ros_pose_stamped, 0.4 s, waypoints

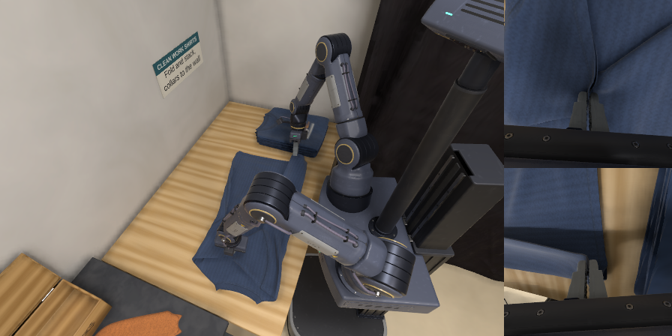R 242 -438 80, 2 31 -95, -23 -92 -31, 3. L 487 36 19, 10 -14 -98, -99 12 -12, 3. Base. Camera 328 483 980, 9 -67 -74, -100 -9 -5
right_pose: {position: {x: 0.2421, y: -0.4377, z: 0.0796}, orientation: {x: -0.981, y: 0.115, z: 0.008, w: 0.158}}
right_gripper: {position: 0.0032}
left_pose: {position: {x: 0.4866, y: 0.0363, z: 0.0193}, orientation: {x: 0.657, y: -0.749, z: 0.087, w: 0.009}}
left_gripper: {position: 0.0032}
base: {forward: 0.0000, left: 0.0000, turn_left: 0.000}

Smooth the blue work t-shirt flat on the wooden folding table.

right_pose: {position: {x: 0.2450, y: -0.4395, z: 0.0675}, orientation: {x: -0.981, y: 0.115, z: 0.007, w: 0.158}}
right_gripper: {position: 0.0059}
left_pose: {position: {x: 0.4867, y: 0.0363, z: 0.0186}, orientation: {x: 0.656, y: -0.749, z: 0.089, w: 0.013}}
left_gripper: {position: 0.0000}
base: {forward: 0.0002, left: -0.0002, turn_left: 0.001}
